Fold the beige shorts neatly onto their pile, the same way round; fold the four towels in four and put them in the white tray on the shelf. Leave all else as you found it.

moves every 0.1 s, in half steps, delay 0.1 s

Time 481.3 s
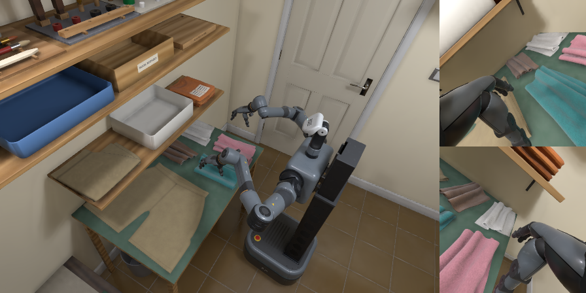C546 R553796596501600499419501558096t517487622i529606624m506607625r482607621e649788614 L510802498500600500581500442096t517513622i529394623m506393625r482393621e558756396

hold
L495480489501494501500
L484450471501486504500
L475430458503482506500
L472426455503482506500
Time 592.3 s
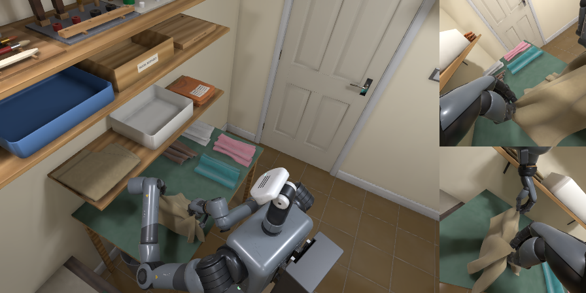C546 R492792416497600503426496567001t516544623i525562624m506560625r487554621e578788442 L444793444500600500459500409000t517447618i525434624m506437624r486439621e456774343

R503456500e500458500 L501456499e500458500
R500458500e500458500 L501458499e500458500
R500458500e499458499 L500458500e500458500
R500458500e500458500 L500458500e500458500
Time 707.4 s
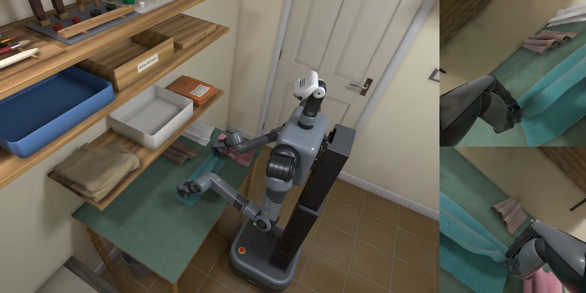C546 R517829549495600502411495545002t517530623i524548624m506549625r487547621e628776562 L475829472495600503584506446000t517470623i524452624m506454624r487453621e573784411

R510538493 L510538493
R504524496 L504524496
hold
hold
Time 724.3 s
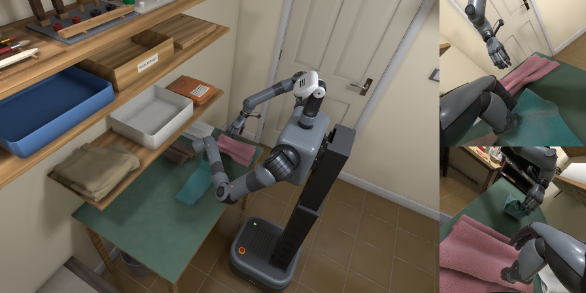C546 R551820589497600496430495429050t517513624i527580625m506580625r484580621e633715598 L509819538505599509452511413004t517474623i523454623m506454624r487453621e527769434

L487482477
hold
hold
hold
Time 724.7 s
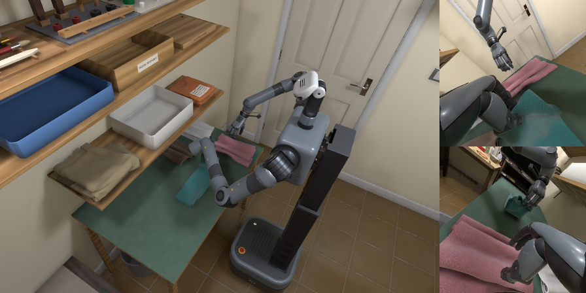C546 R551820589497600496430495429050t517513624i527580625m506580625r484580621e633715598 L506816533507599512452514414004t517474623i523454623m506453625r487453621e526769429

hold
hold
L501498499
L501498499
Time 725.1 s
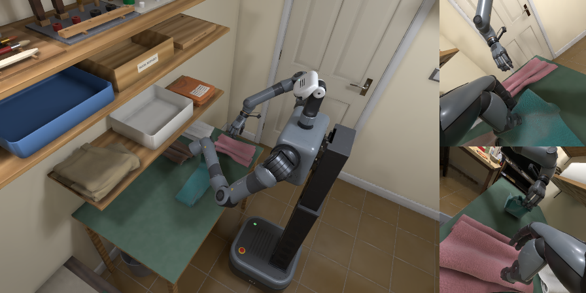C546 R551820589497600496430495429050t517513624i527580625m506580625r484580621e633715598 L507816534507599512451514414004t517474623i523454623m506453625r487453621e526769429

hold
hold
R495498491 L491486481506502497500
R486498483501498501500 L480472464509502495500
R482498475501496501500 L476470454510500493500
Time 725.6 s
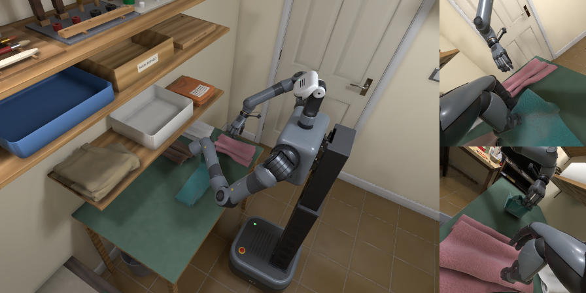C546 R551820588497600496430495429050t517513624i527580625m506580625r484580621e633715598 L506815533508599514451516414004t517474623i523454623m506453625r487453621e526769427

R482496475500496500500 L475476452512500492500
R480496472500496500500 L475486452512500492500
R478498471500496500500 L473494454513500493500
R477500467500494500500 L472500452512500492500m500510494
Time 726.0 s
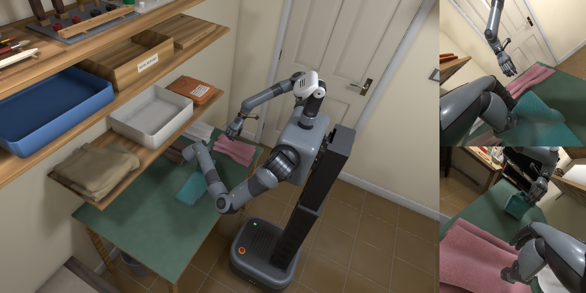C546 R547819583496600496432495427050t517513624i527580625m506580625r484580621e631716599 L501809523513597522452526416004t517473623i523453624m506453625r487453621e527768419

R474500464500494500500 L473502451512500492500
R472498461500494500500 L472502450512500492500
R472498461e473504501 L473502451512500492500
R473500459500496500500e470502500 L473506451513502493500
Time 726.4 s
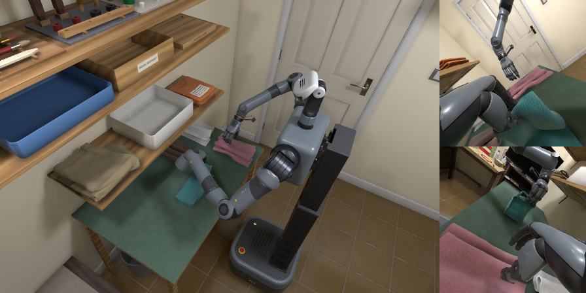C546 R541819575497600496436495424050t517513624i527580625m506580625r484580621e626718599 L495809512518593531454536419004t517473623i523453624m506453625r487453621e529768412

R473502459501494501500e472506499 L475514452510502493500
R472502458501494501500e470510498 L475520455509500495500
R472502458500496500500e468508498 L476526457509500495500
R473502459500496500500 L477530458510500493500
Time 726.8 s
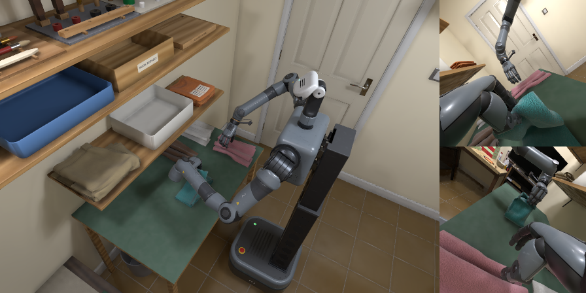C546 R535820566497600497438495421050t517513624i527580625m506580625r484580621e620719599 L490812502522590539455544422004t517473623i523453624m506452625r487453621e530768409

R473504459500496500500 L477532458509500495500
R472502461500496500500 L477532461507500496500
R473504462500496500500 L479534462504500496500
R474504464499496501500 L480534464503500497500
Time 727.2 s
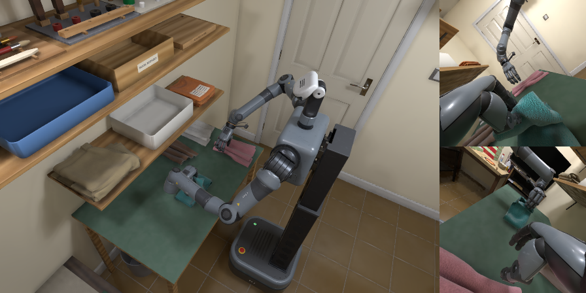C546 R529820558497600496441496419050t517513624i527580625m506580625r484580621e613721598 L485819493525586545457551425004t517472623i524453624m506452625r487453621e530768409

R474506464499496501500 L480538464503500497500
R474504464e465504492 L480540467
R473506465 L483542470501500499500
R473506468 L484542471
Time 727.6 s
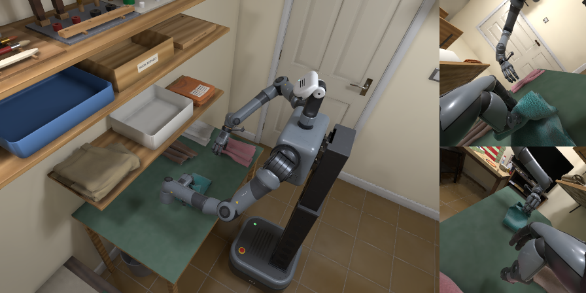C546 R524822550497600496443495418050t517513624i527580625m506580625r484580621e606724596 L481827486527584547459554427004t517472623i524452624m506452625r487453621e528768412

R477506470 L487542474
R485504481 L492526486
hold
hold
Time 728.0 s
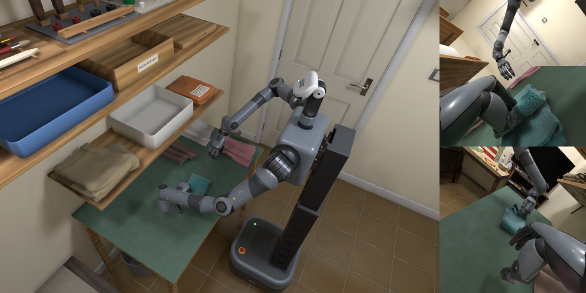C546 R519823544497600496443495418050t517513624i527580625m506580625r484580621e600725594 L478835481528584547459555427004t517472623i524452624m506452625r487453621e524766417

hold
hold
hold
hold
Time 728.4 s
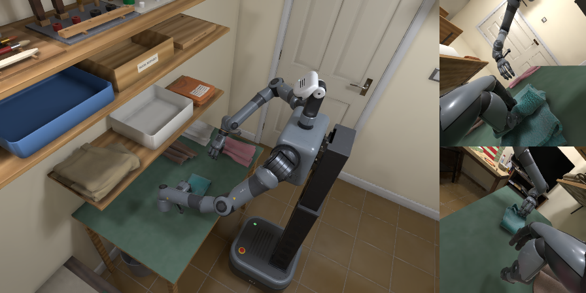C546 R519823544497600496443495418050t517513624i527580625m506580625r484580621e600725594 L479835481527584547459554427004t517472623i524452624m506452625r487453621e524766417

R501498499
hold
hold
hold
L500504500491500505500
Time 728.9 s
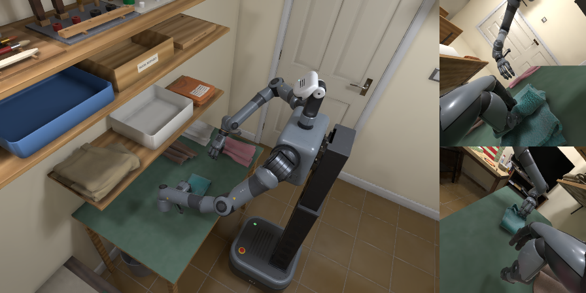C546 R519823544497600496443495418050t517513624i527580625m506580625r484580621e600725594 L479835481527584547459554427004t517472623i524452624m506452625r487453621e524766417

L499510501484500512500
L500512500480500513500
L500508500480498513500
L500506500
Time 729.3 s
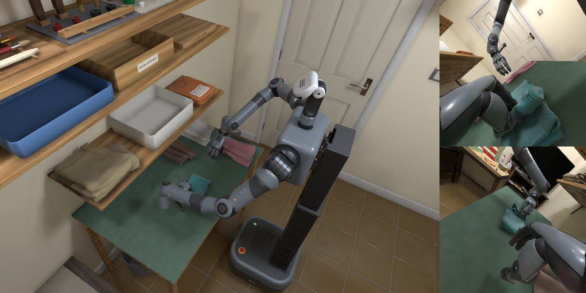C546 R519823544497600496443495418050t517513624i527580625m506580625r484580621e600725594 L478837481522590538455544422004t517472623i523453624m506452625r487453621e526767414

L499502501496500504500
hold
L500500500500500500500
hold
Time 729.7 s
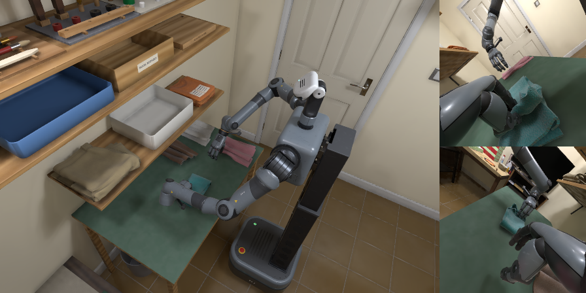C546 R519823544497600496443495418050t517513624i527580625m506580625r484580621e600725594 L478837481518593533454538420004t517473623i523453624m506452625r487453621e527767412

L501500499499500501500t504468488i499517492m500509495r500499500
L500500497494500503500t502480494i500503498m500498498r499493500
L499502496490500504500t501498499i501484501m500484500r498482500
L497502494489500505500t500506500i502476501m500480500r498480500
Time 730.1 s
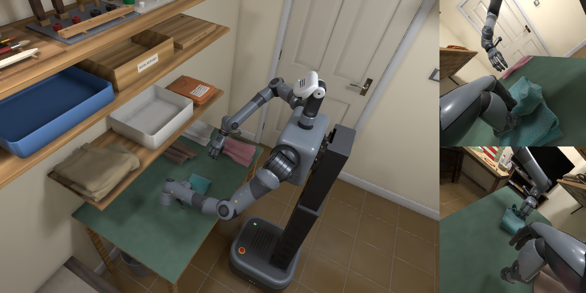C546 R519823544497600496443495418050t517513624i527580625m506580625r484580621e600725594 L478837480517593532454536419005t516473623i523453624m506451625r487451621e527767412

L497500497491500505500t500509501i502477500m500478500r498481500
L497498497491500505500t500510501i502482499
L499498496489500505500t500504500i501493499m500494499e499492487
L499500496489500505500i500499500m500499500
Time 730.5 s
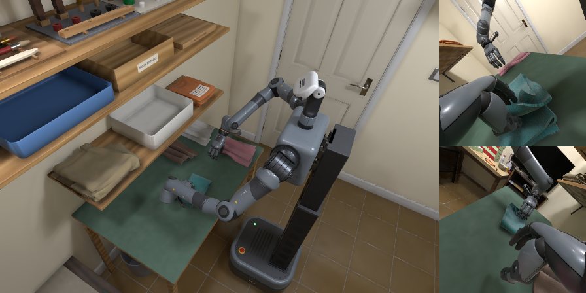C546 R519823544497600496443495418050t517513624i527580625m506580625r484580621e600725594 L477838479514596525453528417035t517479624i526428625m506427625r485429621e528767410

L499500496491500505500t500499500m500501500
L499500496491500505500
L499500496491498505500
hold
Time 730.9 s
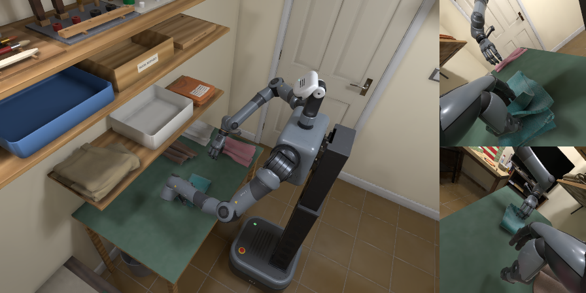C546 R519823544497600496443495418050t517513624i527580625m506580625r484580621e600725594 L477838478510598517452520415037t517480623i526427625m506427625r485427621e527766408

hold
hold
hold
L492500486494502503500
L484500474490502504500
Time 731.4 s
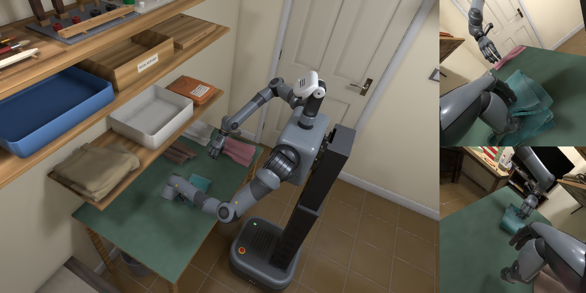C546 R519823544497600496443495418050t517513624i527580625m506580625r484580621e600725594 L477838478509598515452517414036t517480624i526427625m506427625r485427621e528766407

L480500470490500507500
L481500468490500507500
L481500465491500505500
L480498467494500503500
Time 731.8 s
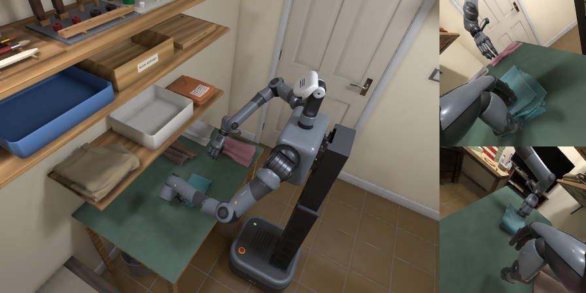C546 R519823544497600496443495418050t517513624i527580625m506580625r484580621e600725594 L473838471505600508451509413036t517480624i526427625m506427625r485427621e526764405

L481498468
L480498467499500501500
L480498467
L483496467499500501500
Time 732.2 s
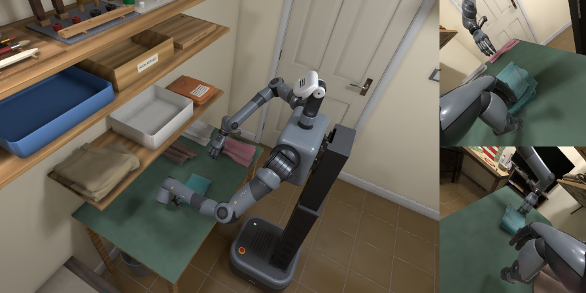C546 R519823544497600496443495418050t517513624i527580625m506580625r484580621e600725594 L469838464503600505451506413036t517480624i526427625m506427625r485427621e525762404

L485490470499498501500
L487486468500496500500
L488480467500496500500
L491476470500496500500
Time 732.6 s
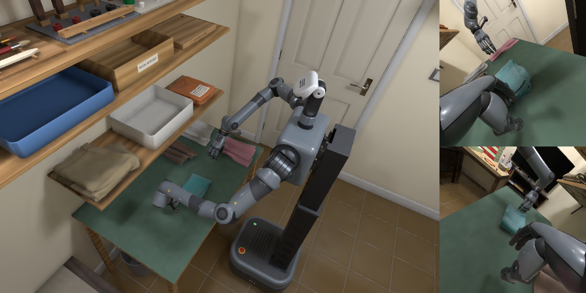C546 R519823544497600496443495418050t517513624i527580625m506580625r484580621e600725594 L465836457503600505452505412036t517480624i526427625m506427625r485427621e525761402

L492474471500496500500
L497476473499496499500
L497472476499496499500
L498468477500496500500
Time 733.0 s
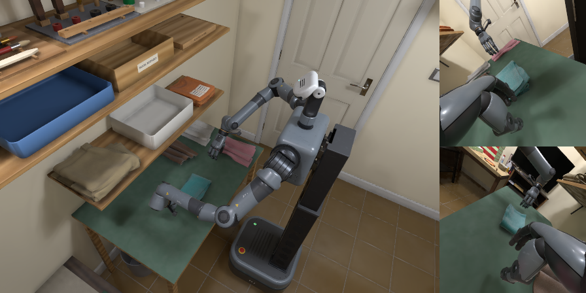C546 R519823544497600496443495418050t517513624i527580625m506580625r484580621e600725594 L463830451502600505455505411036t517480624i526427625m506427625r485427621e526758397

L501466480500496500500
L502468482500496500500e507484472
L502480487
L500492497500498500500
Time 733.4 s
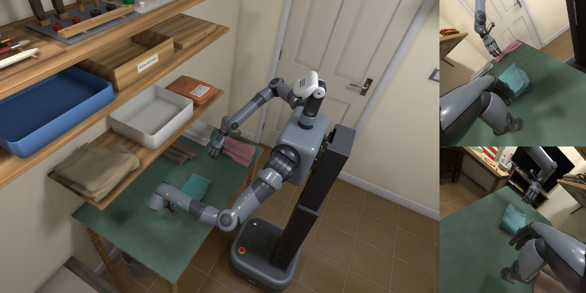C546 R519823544497600496443495418050t517513624i527580625m506580625r484580621e600725594 L463823446502600504457505410036t517480624i526427625m506427625r485427621e527756391

hold
R499500501
R503500503 L503500506t500503500i500497500m500497500r500497500
R518496516500510500500 L515498530497502500500t500507500i501493500m500493500r499493500
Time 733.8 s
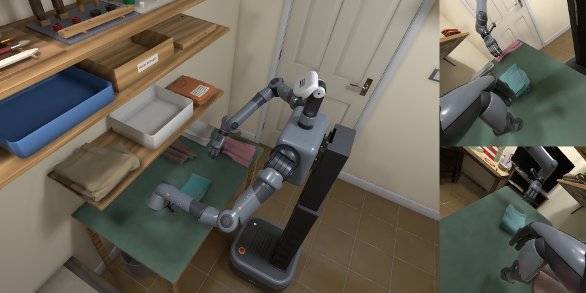C546 R519823544497600496443495418050t517513624i527580625m506580625r484580621e600725594 L463822446502600504458505409036t517480624i526427625m506427625r485427621e527755390

R533494532500520500500 L528496556496502501500
R542492542500524500500 L533494570494502503500
R545494543500526500500 L534496572494502503500
R545494540500526500500 L533496570496502504500
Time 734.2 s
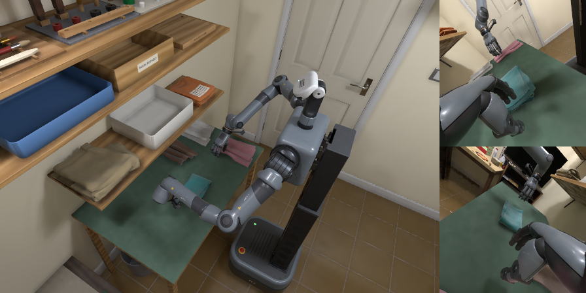C546 R525821550497600497434495425050t517513624i527580625m506580625r484580621e607721597 L468822456501600501457502410049t517486624i527420625m506420625r484420621e528757392

R547494538500524500500 L532498569496502504500
R547494538500526500500 L532500569494502503500
R551496540500528500500 L534500572494502503500
R554496540500530500500 L537500575496502504500
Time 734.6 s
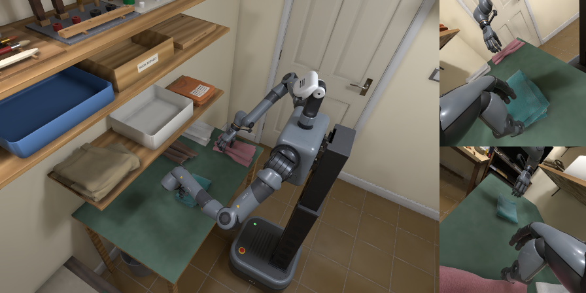C546 R535820558496600497420495440050t517513624i527580625m506580625r484580621e622719599 L474822471499600497456497410050t517486624i527420625m506420625r484420621e527760396

R555496541500530500500 L537502578497502503500
R557496540500532500500 L537506578496502501500
R558498539501534501500 L536508576494500503500
R560498537501534501500 L534512572496500504500
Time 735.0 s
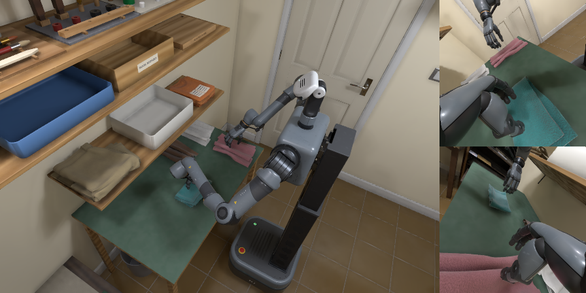C546 R546819567496600498409495459050t517513624i527580625m506580625r484580621e640720597 L482822487497600494454493411050t517486624i527420625m506420625r484420621e526763404

R558498536500532500500 L532512563496502504500
R554500534499532501500 L525512550496502504500
R550502530499532501500 L521516540
R549502528500534500500 L517520533499500501500
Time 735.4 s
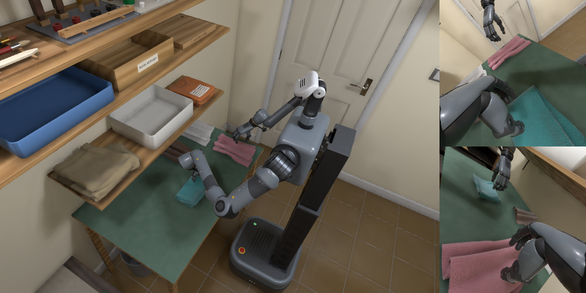C546 R559818575495600499402495483050t517513624i527580625m506580625r484580621e656720591 L489825501495599489454488412050t517486624i527420625m506420625r484420621e525765413

R546500526500534500500 L515524527
R544500524500532500500 L512528522499500501500
R540502523501530501500 L509528516
R525502515503520500500 L504518507
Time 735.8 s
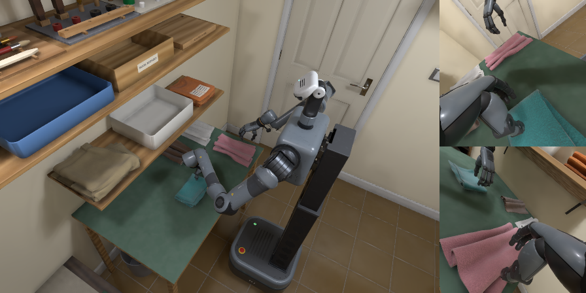C546 R569818581495600500400495507050t517513624i527580625m506580625r484580621e669721584 L492830507494599488454487412050t517486624i527420625m506420625r484420621e525767419

R511502506501508499500
hold
R499500501
L500504500
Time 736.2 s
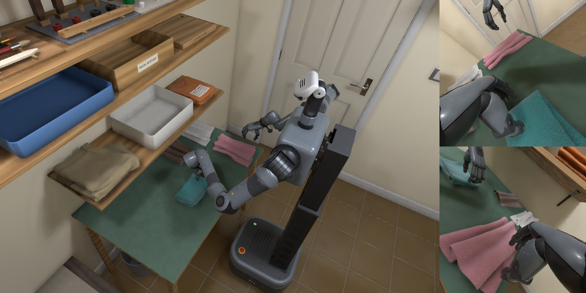C546 R572819583495600501401495516050t517513624i527580625m506580625r484580621e673723581 L492832508494599488454486412050t517486624i527420625m506420625r484420621e526768420

L500514500
L500526500
L499532501
L499532501
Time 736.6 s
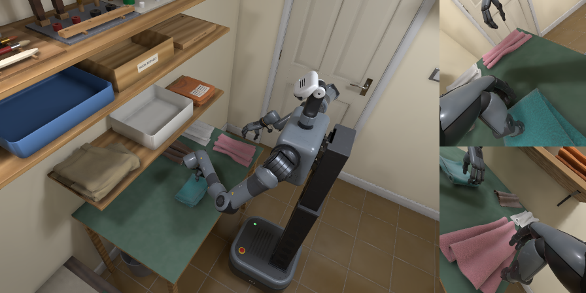C546 R572819583495600501401495516050t517513624i527580625m506580625r484580621e673722581 L492835508494599488454486412050t517486624i527420625m506420625r484420621e526768421

L500520503
L501508501
hold
hold
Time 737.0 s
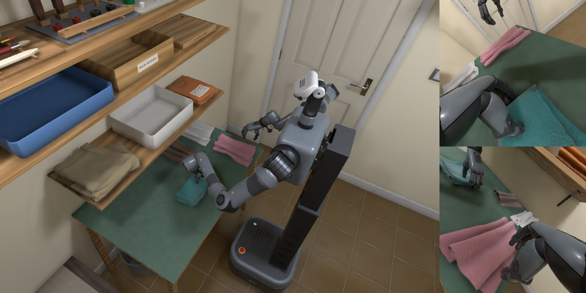C546 R572819583495600501401495516050t517513624i527580625m506580625r484580621e673722581 L492840509494599488454486412050t517487624i527420625m506420625r484420621e527769422

hold
L499502499
L500504497
L500506497
L499506499
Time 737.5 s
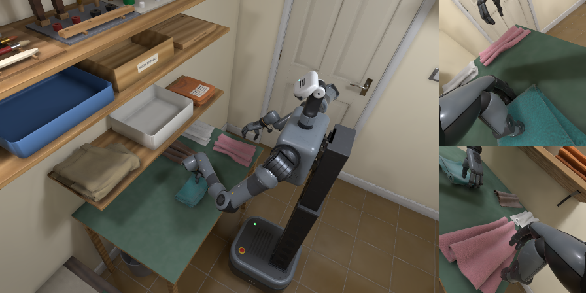C546 R572819583495600501401495516050t517513624i527580625m506580625r484580621e673722581 L492841509494599488454486412050t517487624i527420625m506420625r484420621e527769422

L500506500
L500506500
hold
hold
